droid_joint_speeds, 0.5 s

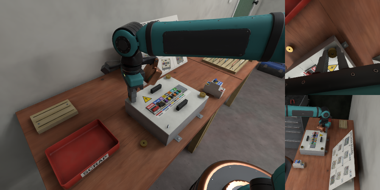R joints -1 4 97 0 79 133, 696 8 84, 0 0 -100, 74 -67 0, 22. Base. Camera 488 373 460, 31 -69 -66, -90 -43 3

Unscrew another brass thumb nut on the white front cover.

[0.00, 0.00, 0.00, 0.00, 0.00, -1.34, 1.00, 0.000, 0.000, 0.000]
